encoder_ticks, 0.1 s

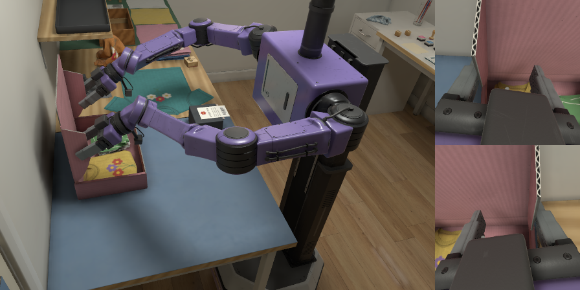R joints 68 61 106 95 -125 -45 56, 698 -313 180, 84 10 -54, 11 -99 0, 73. L joints 90 8 78 72 -127 -64 98, 704 -52 182, 83 -13 -54, -15 -99 0, 73. Torso joints 731. Base. Camera 631 825 896, -28 -71 -64, -95 31 7
2827,2744,3250,3125,630,1536,2684,73,3070,2140,2938,2872,606,1320,3159,73,731,0,0,2048

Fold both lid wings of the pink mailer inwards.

2829,2751,3248,3122,638,1546,2670,73,3072,2151,2936,2881,605,1324,3156,73,731,0,0,2048
